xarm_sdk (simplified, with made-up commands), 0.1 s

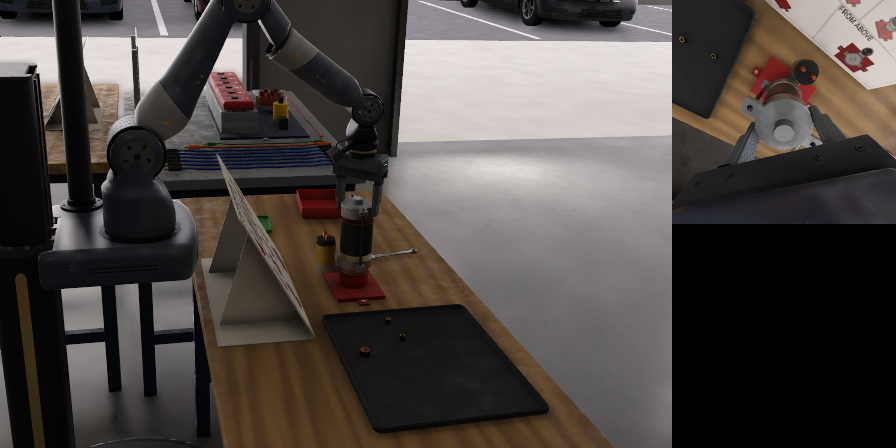R 526 -1 194, -1 0 -100, -77 64 1, 71. Base. Camera 40 -1538 783, 26 90 -36, 97 -26 4
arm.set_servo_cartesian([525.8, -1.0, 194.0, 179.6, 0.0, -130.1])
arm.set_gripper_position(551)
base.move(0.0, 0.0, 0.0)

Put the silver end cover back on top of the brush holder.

arm.set_servo_cartesian([525.5, -0.9, 188.6, 179.6, 0.1, -130.1])
arm.set_gripper_position(474)
